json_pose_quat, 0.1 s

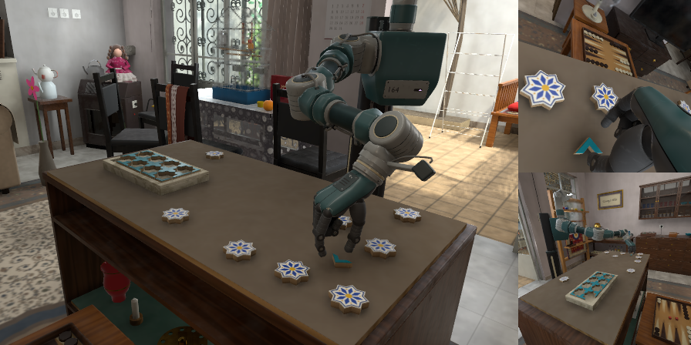R 697 -318 869, 0 0 -100, 27 -96 0, 22, tips 15 21 125, 15 73 126, 6 43 74, -10 40 66, -21 39 60. Base. Camera 1310 -495 1229, -94 5 -33, 5 100 3
{"arm": {"position": [0.697, -0.318, 0.869], "rotation": [0.002, 0.991, 0.134, -0.001], "gripper": 0.022, "thumb": [0.015, 0.021, 0.125], "index": [0.015, 0.073, 0.126], "middle": [0.006, 0.043, 0.074], "ring": [-0.010, 0.040, 0.066], "little": [-0.021, 0.039, 0.060]}, "base": [0.000, 0.000, 0.000]}

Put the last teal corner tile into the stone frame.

{"arm": {"position": [0.697, -0.318, 0.868], "gripper": 0.019, "thumb": [0.015, 0.025, 0.125], "index": [0.015, 0.069, 0.126], "middle": [0.006, 0.044, 0.074], "ring": [-0.010, 0.040, 0.065]}}
